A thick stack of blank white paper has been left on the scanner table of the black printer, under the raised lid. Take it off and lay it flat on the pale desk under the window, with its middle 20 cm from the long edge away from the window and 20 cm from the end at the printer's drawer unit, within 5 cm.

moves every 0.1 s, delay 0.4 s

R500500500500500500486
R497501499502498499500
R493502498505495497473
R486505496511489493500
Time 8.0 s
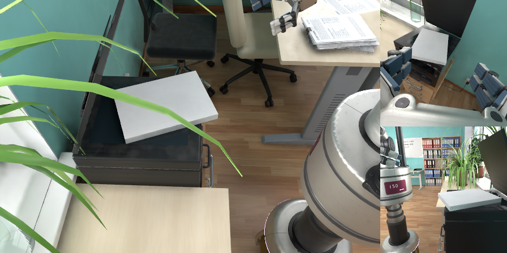C553 R552632456412539472468498595120e613545421

R479508494517483490472
R474512494523479487500
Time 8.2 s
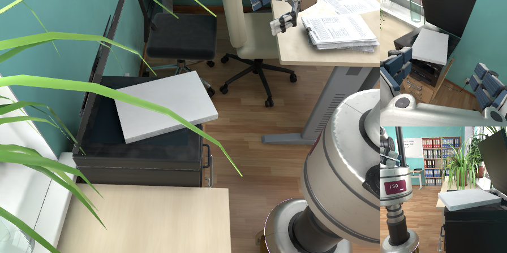C553 R552633455413540471467497594111e613545421

R473514494527476486477
R475514496529474486500
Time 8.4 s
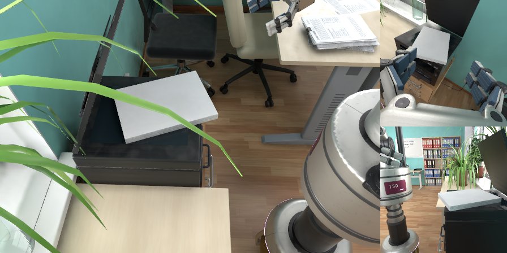C553 R549634455418548467458491590094e611544420

R477514498529474487478
R480514500529474488500
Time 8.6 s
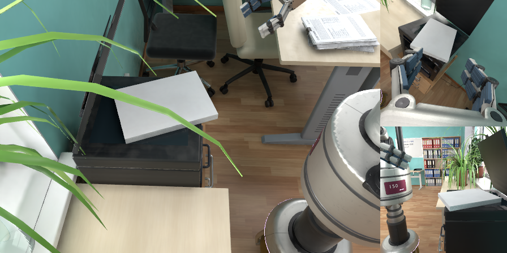C553 R543636453429561464443481580078e605543418

R482515502529473489478
R484514505528473490500
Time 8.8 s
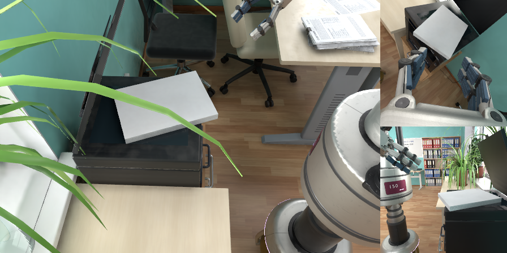C553 R538639453442574466427472563065e599541415

R484513507528472490478
R485513508528471491500
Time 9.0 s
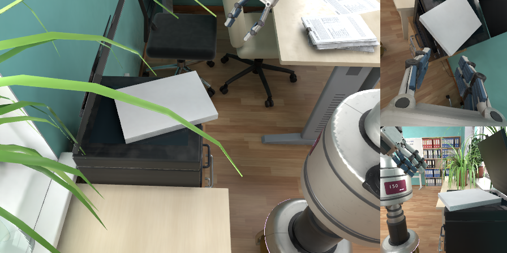C553 R535642453452582470418469548054e594540411

R485512509527470492477
R485512509526470492500
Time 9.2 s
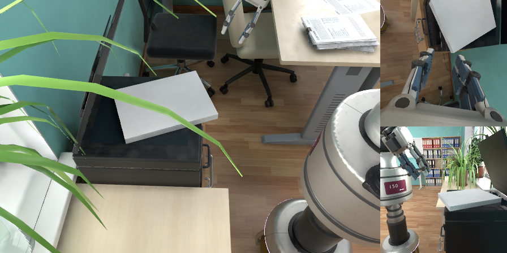C553 R532645453463590479409468524040e589540408

R484512510525469492480
R483512509524468493500
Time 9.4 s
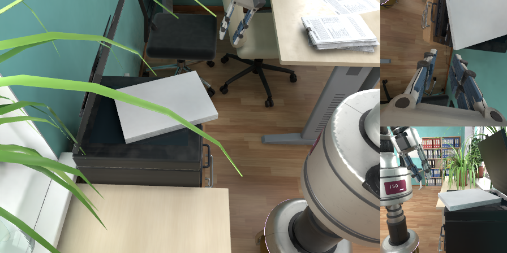C553 R529647455472596491404472499027e585539405

R482511508523467494500
R480511506522466494500
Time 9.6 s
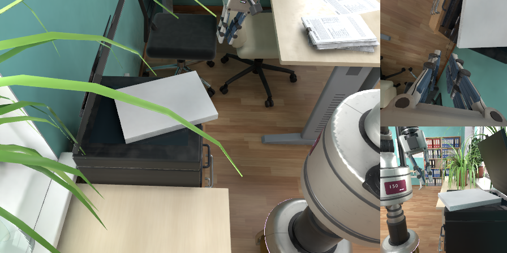C553 R526650457478597503406480474012e581539403

R478512504521465495500
R476513501520464495500
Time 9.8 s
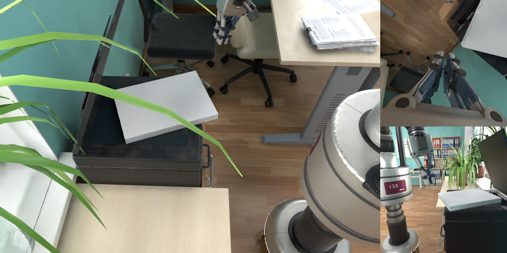C553 R521652460481596518417494445000e578540401

R474513499519464496500
R472513496517464497500
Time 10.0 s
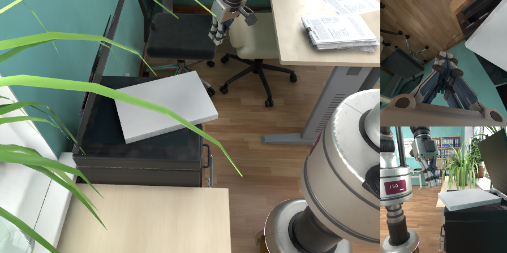C553 R516654461479594528432507427000e575541399

R470515492516463498500
R471513493515464499500
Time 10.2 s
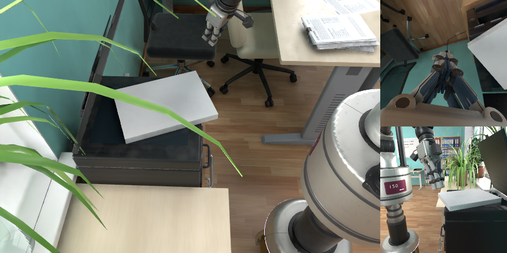C553 R513656461475591533448517416000e573542399

R474510495514469499500
R476507497514472500500
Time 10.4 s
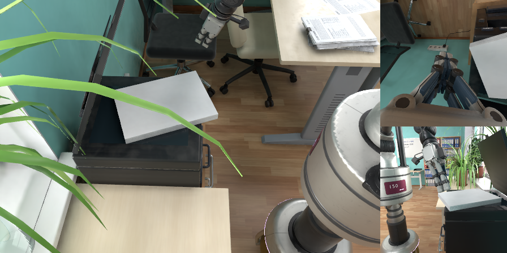C553 R507659460469587537471528409000e570544399

R473507498516470502500
R467505498518467503500
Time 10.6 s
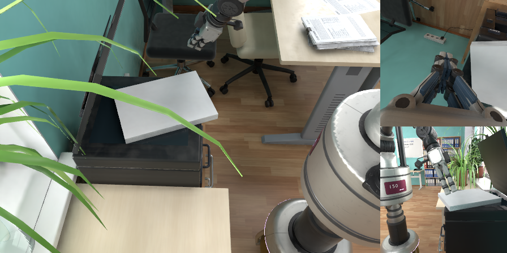C553 R500661459460584537495539408000e568547399

R464504492517464505500
R463503485514462505500
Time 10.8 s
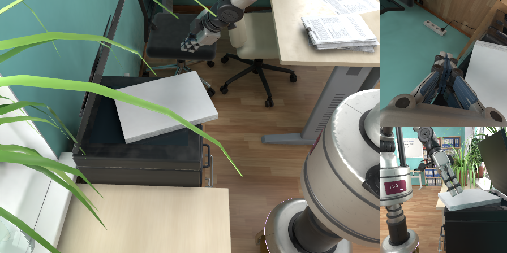C553 R495663458453580536513547413000e566549400

R468504480512461505500
R473505480511460504500
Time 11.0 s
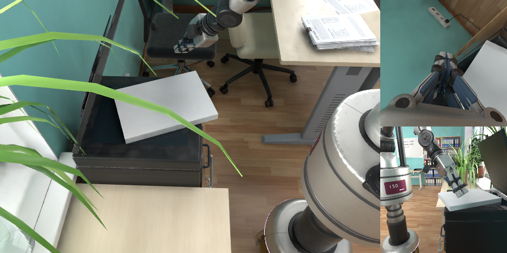C553 R488664458443575534531558425000e564552402

R482506482510460503500
R490507487510461501500
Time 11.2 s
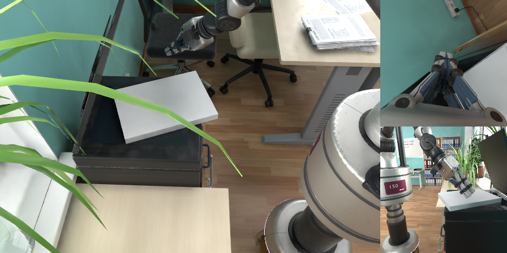C553 R479664454431569522550568447000e563556404

R498507495511464499500
R504507502512468497500
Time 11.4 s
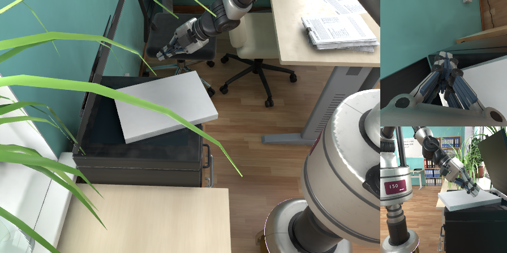C553 R474665450426566511559572463000e562560407

R508506507510476497500
R508505507507484497500
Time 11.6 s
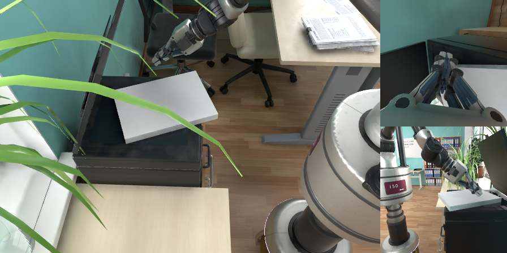C553 R472667446425566491566574491000e562565411

R505502505504492499500
hold
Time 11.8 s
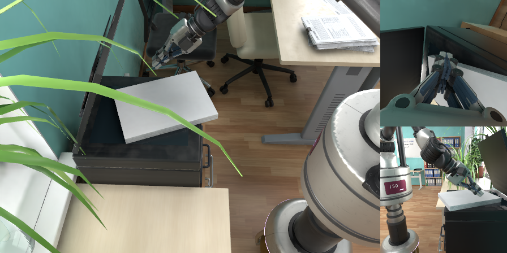C553 R473668447430569481568573512000e562570414

R500500501
hold
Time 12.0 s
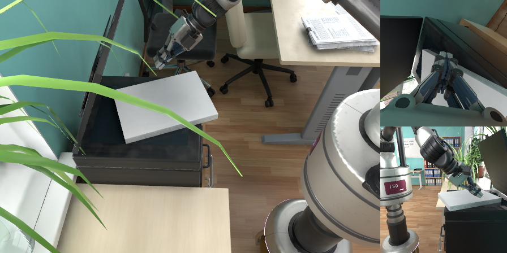C553 R474669448432570478567571520000e562573416

hold
R491504502
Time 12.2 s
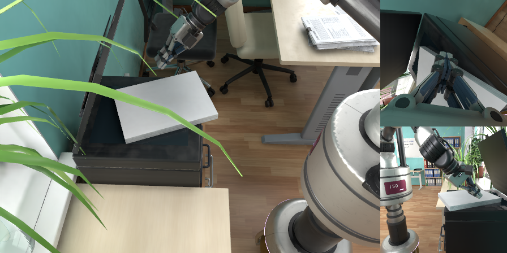C553 R474669449433571477567571523000e562573416

R481509504
R471517503
R467522500
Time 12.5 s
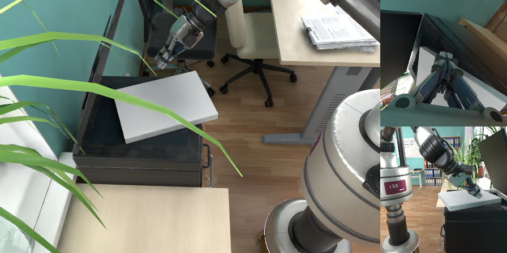C553 R474669449433571478567571523000e562573416

R472524493
R482522487
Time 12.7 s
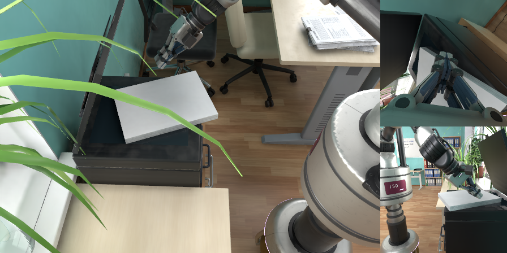C553 R472670449433571478567571523000e560577416

R497516482
R508509480500501500500
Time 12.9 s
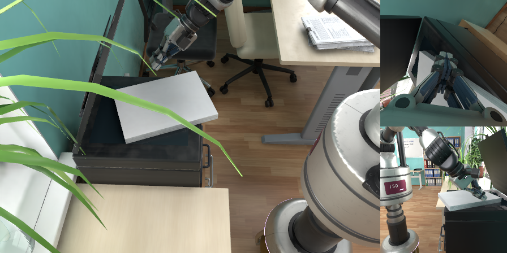C553 R465675450433571477567571523000e557585416

R519504477500503500500
R526501475500504500500
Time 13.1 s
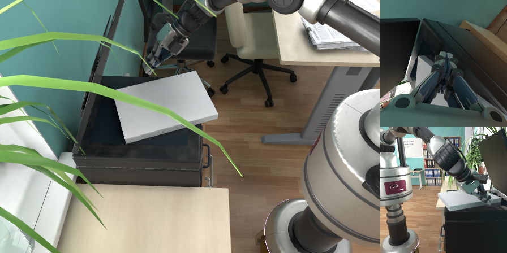C553 R460679447433571477567571523000e555590415

R531501470500504500500
R532501470500504499500
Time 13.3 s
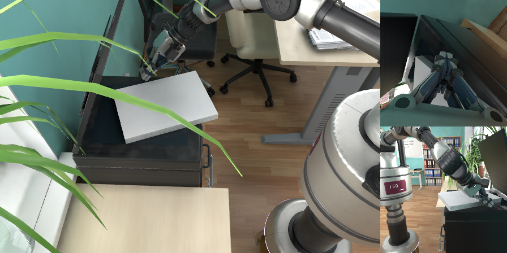C553 R461681444433571477567571522000e554588414

R531501471499504499500
R529501473499504499500
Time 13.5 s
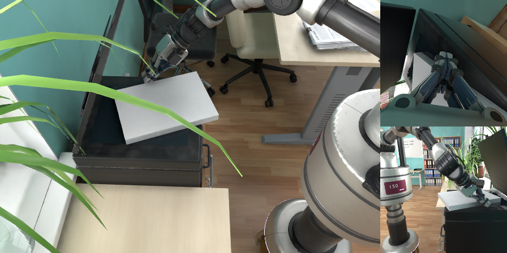C553 R465682441432570480567571521000e555580412

R523501476
R516501483500501499500
